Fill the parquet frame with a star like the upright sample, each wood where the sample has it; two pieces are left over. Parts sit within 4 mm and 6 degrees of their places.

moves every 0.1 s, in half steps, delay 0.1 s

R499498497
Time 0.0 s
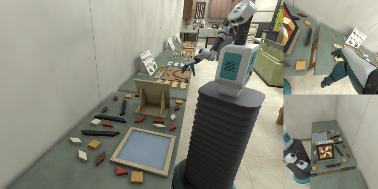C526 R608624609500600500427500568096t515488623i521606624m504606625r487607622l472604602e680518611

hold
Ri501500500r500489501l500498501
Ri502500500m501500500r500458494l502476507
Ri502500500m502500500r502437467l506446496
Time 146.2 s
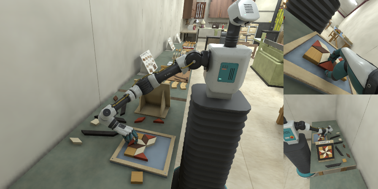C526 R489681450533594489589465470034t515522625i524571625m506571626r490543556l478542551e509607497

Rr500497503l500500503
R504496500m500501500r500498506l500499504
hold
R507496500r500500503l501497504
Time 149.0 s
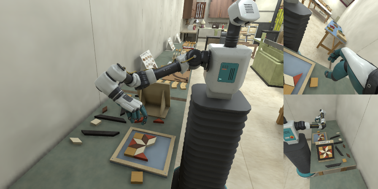C526 R499611407520598494590479463038t515520625i524573626m506574626r490540566l479539560e502592482

R509458501
R504480500
R503492499
hold
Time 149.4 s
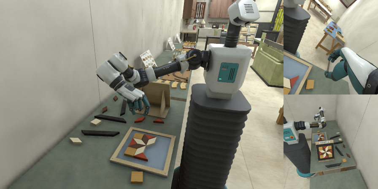C526 R500601407520598492591479464038t515520625i524573626m506574626r490540566l479539560e501589481

hold
R503498502
hold
B498500496
B493501486
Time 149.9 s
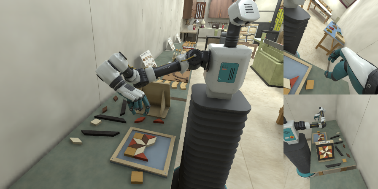C526 R500601406520598492591479464038t515520625i524573626m506574626r490540566l479539560e501589481

B485503471
B478505456
B472507444
B467509435
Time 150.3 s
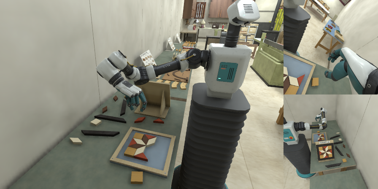C526 R497602420520598491588479457038t515520625i524573626m506574626r490540566l479539560e503588496

B464509429
B463509426
B465509429
B468509435
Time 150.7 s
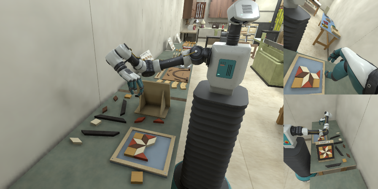C526 R496601462517598487577479440038t515520625i524573626m506574626r490540566l479539560e516589533

B472507443
B478505455
B485503470
B493502485
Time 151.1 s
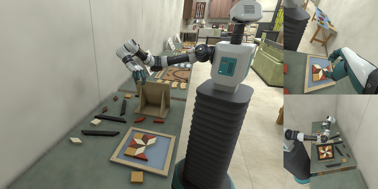C526 R501601495514598484566478428038t515520625i524573626m506574626r490540566l479539560e532589561

B496499490
B493495482
B487491467
B480488453
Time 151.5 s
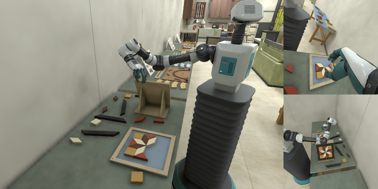C526 R501601501514598484563479425038t515520625i524573626m506574626r490540566l479539560e537589569

B475485441
B472484433
B470483427
B469482426
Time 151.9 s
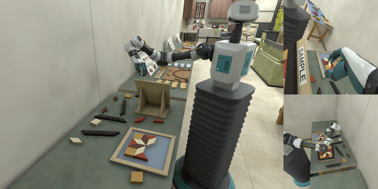C526 R504601539511598482549479416038t515520625i524573626m506574626r490540566l479539560e550588598

B471483430
B473485435
B478487445
B483490458
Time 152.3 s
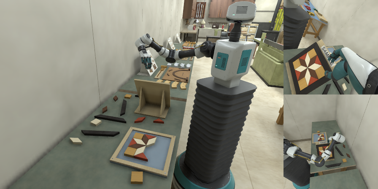C526 R515601577507598480533478408038t515520625i524573626m506574626r490540566l479539560e574589628

B489493473
B495497488
hold
hold
